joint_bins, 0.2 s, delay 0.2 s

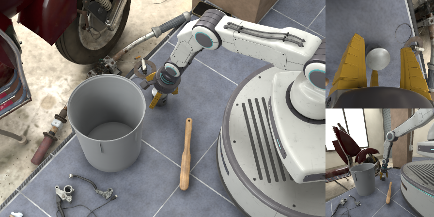R joints 41 99 65 -1 109, 441 -329 43, 22 -19 -96, 48 -83 28, 90. Torso joints 14. Camera 580 711 1687, -8 -51 -86, -99 13 1

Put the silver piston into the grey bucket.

128 130 119 143 133 226 128
